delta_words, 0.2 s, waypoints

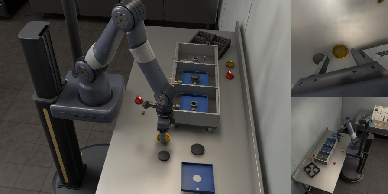R 73 1043 912, 0 100 0, 14 0 99, 74. Base. Camera 1095, 0 67 74, 100 0 0

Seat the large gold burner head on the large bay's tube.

R right 1 down 15 away 2 B500500500
